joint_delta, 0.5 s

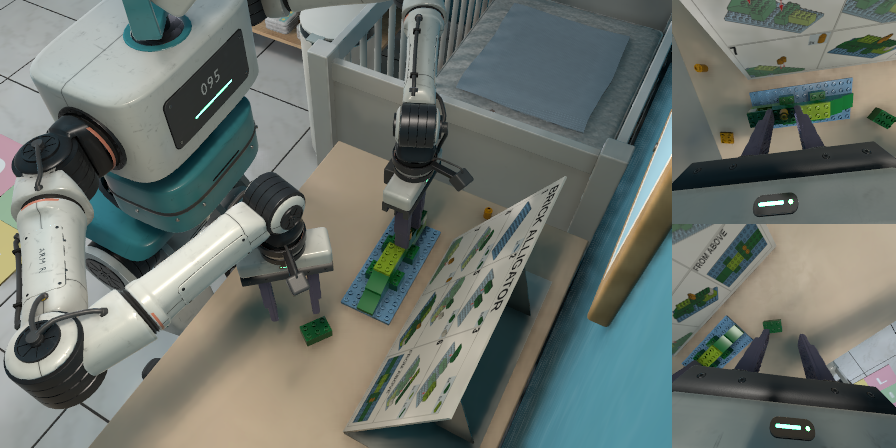R joints 96 48 -87 121 -84 94 -56, 380 -180 118, 1 0 -100, -78 -62 -1, 54. L joints 101 22 -105 93 100 -79 68, 466 69 70, 0 0 -100, -2 -100 0, 38. Torso joints 247. Base. Camera 699 -569 977, -31 52 -79, 88 47 -4

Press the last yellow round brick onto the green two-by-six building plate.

L530524509480529471454500 B500500500
